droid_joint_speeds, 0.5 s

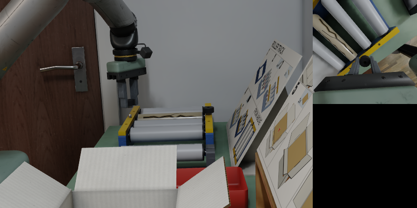R joints 5 44 72 105 -46 67 -59, 382 348 118, 1 0 -100, -60 -80 0, 30. Torso joints 463. Camera 575 -984 400, -9 97 -21, 100 7 -6

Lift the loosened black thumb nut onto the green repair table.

[0.50, -0.46, -0.18, 0.29, 0.45, -0.29, 1.18, 1.00, 0.000]
